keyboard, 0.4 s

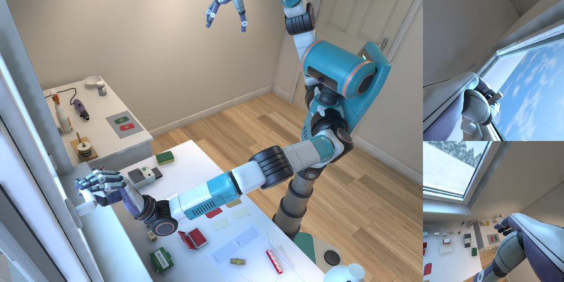R 63 325 926, 0 100 -1, -99 0 15, 93, tips 15 -10 122, 21 103 119, 4 105 123, -13 105 119, -28 101 98. L -264 526 400, -84 -27 -47, 1 86 -51, 9, tips 17 -46 118, 21 -72 124, 3 -69 125, -13 -70 122, -28 -66 108. Camera 1947, 3 66 75, 100 -5 0

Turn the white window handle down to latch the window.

R> a2 w1 L> d14 f18 s19 k13 l10 x9
